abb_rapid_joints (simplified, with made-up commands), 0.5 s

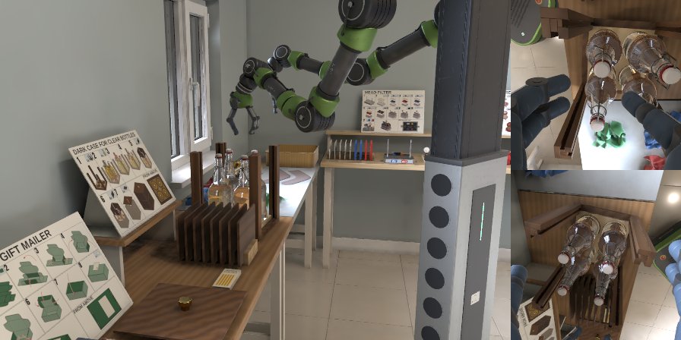R joints -17 55 52 29 -65 146, 788 66 1243, 9 16 -98, -64 -75 -18, 126, tips 0 -75 145, 12 74 146, -12 74 146. L joints 0 27 95 -18 -91 -153, 643 248 1173, -7 -4 -100, 85 52 -8, 47, tips 0 33 145, 12 -31 147, -12 -32 146. Torso joints 829. Base. Camera -839 1306 1414, 78 -59 -21, -60 -80 -1
T_ROB_R: MoveAbsJ [-17.2,55.1,52.0,28.5,-65.0,146.3], v10, fine, tool0;
T_ROB_R: g_MoveTo 126.1;
T_ROB_R: Set_thumb [0.0,-75.0,145.2];
T_ROB_R: Set_index [11.5,73.8,146.5];
T_ROB_R: Set_middle [-11.5,73.8,146.5];
T_ROB_L: MoveAbsJ [-0.1,26.8,95.3,-17.8,-90.8,-153.3], v10, fine, tool0;
T_ROB_L: g_MoveTo 47.5;
T_ROB_L: Set_thumb [0.0,33.0,145.4];
T_ROB_L: Set_index [11.5,-31.5,146.9];
T_ROB_L: Set_middle [-11.5,-31.6,146.4];
Set_torso [829.4];
Set_base [0.0,0.0,0.0];

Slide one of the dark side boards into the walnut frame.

T_ROB_R: MoveAbsJ [-17.2,55.0,52.1,28.6,-65.0,146.3], v10, fine, tool0;
T_ROB_R: Set_thumb [0.0,-74.9,145.0];
T_ROB_R: Set_index [11.5,74.1,146.2];
T_ROB_R: Set_middle [-11.5,74.1,146.2];
T_ROB_L: MoveAbsJ [7.8,12.6,108.2,-15.2,-87.4,-157.3], v300, fine, tool0;
T_ROB_L: g_MoveTo 9.6;
T_ROB_L: Set_thumb [0.0,8.9,140.5];
T_ROB_L: Set_index [11.5,-9.6,143.0];
T_ROB_L: Set_middle [-11.5,-10.9,143.5];
